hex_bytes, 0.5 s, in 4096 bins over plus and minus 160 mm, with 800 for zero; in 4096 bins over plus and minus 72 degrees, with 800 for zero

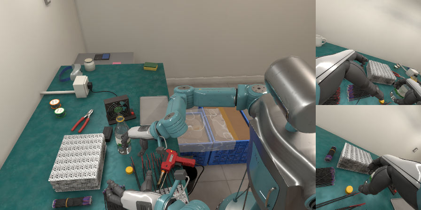R -92 642 504, -27 96 -4, -88 -23 42, 46, tips 15 16 124, 24 77 126, 6 78 125. L -76 553 327, -29 43 85, 95 1 32, 96, tips 15 12 123, 21 -106 124, 4 -106 125. Camera 780, 0 64 77, 100 -1 0

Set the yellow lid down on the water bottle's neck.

85781AAC88DA6F1AB784480080080080080080080080080066B6DC91874880B854000800800800800800800800800800
